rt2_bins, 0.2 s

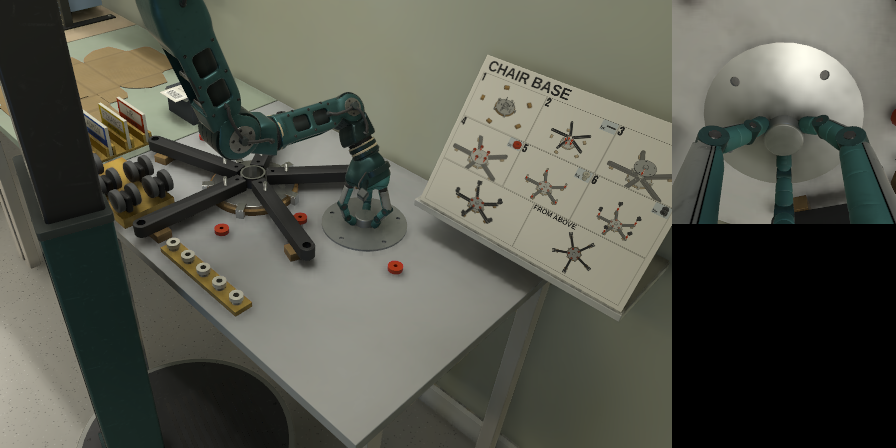R 461 -20 802, 0 0 -100, -36 93 0, 39, tips 0 -28 154, 24 14 154, -24 14 154. Base. Camera -169 -935 1640, 41 67 -61, 87 -50 4

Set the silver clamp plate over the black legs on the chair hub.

0 128 128 128 128 128 128 217 128 142 120 113 119 117 142 120 118 128 128 128
